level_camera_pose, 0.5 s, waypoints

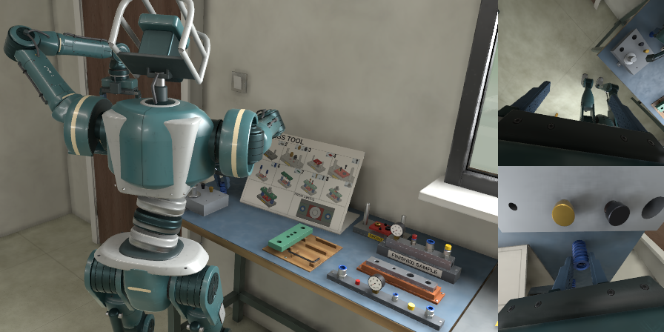R -68 753 1764, 18 92 36, -90 0 44, 28. L -421 437 1606, 0 100 0, 98 0 -18, 110. Base. Camera 1597, 2 36 93, 100 -5 0
R483688691518592536410500544028 L395609651500600500598500482110 B500500500

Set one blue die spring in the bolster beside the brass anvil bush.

R484680690517592536409500542001
